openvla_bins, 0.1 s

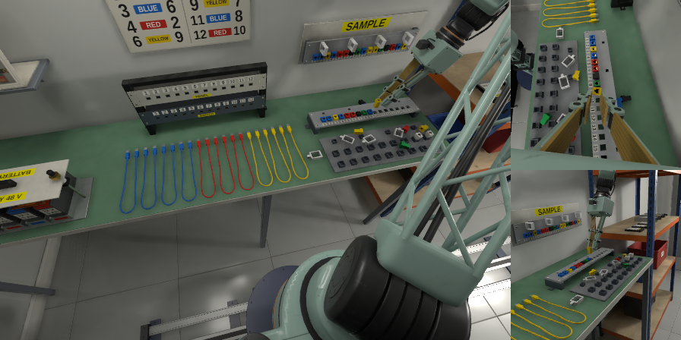R 526 -288 916, -41 55 72, 0 -79 61, 21. Base. Camera 1579, 0 -55 -84

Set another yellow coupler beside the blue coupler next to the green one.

130 128 131 130 125 121 19 128 128 128
